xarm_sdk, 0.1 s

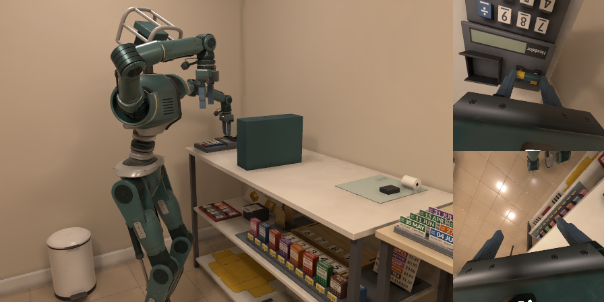R 342 -237 397, 0 0 -100, 0 100 0, 110. L 210 783 82, 0 0 -100, -64 77 0, 48. Base. Camera 681 -1571 562, -19 95 -24, 98 19 -2
right.set_servo_cartesian([342.5, -236.9, 396.6, -180.0, 0.0, -180.0])
right.set_gripper_position(850)
left.set_servo_cartesian([210.0, 782.6, 82.2, 179.9, 0.3, -140.0])
left.set_gripper_position(372)
base.move(0.0, 0.0, 0.0)

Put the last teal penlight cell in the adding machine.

right.set_servo_cartesian([342.5, -236.8, 396.7, -180.0, 0.0, -180.0])
left.set_servo_cartesian([210.0, 782.6, 71.2, 179.9, 0.3, -140.0])
left.set_gripper_position(302)
base.move(0.1, 0.0, 0.0)
